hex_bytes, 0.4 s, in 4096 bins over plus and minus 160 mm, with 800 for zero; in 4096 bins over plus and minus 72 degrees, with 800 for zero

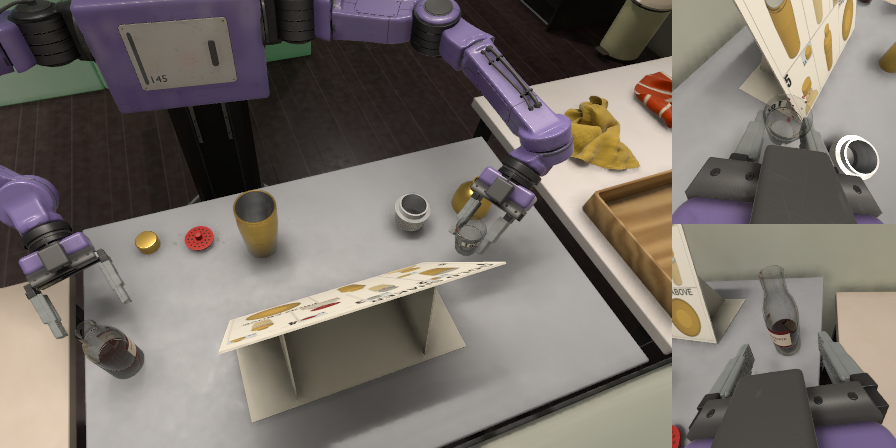R -362 648 258, 54 43 -73, -80 -1 -60, 90. L 267 626 403, -52 66 -54, -67 7 74, 47. Base. Camera 738, 4 83 56, 100 -4 0

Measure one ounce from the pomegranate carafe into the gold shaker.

8008008008008008000A45E563E9BF88087F725992800800800
